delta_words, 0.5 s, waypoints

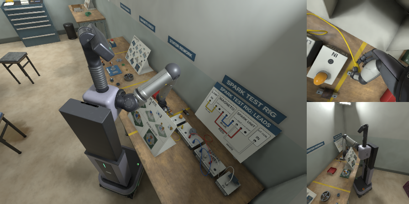R 148 918 734, 76 64 13, -63 77 -9, 3, tips 14 27 90, 15 48 91, 5 38 53, -9 36 47. Base. Camera 986, 2 73 68, 100 -3 0

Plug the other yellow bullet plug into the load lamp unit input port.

R right 37 up 45 near 41 tipnear 31 ccw 5 tipright 20 close 3t501510497i502490494m500500500r500500500 B500500500
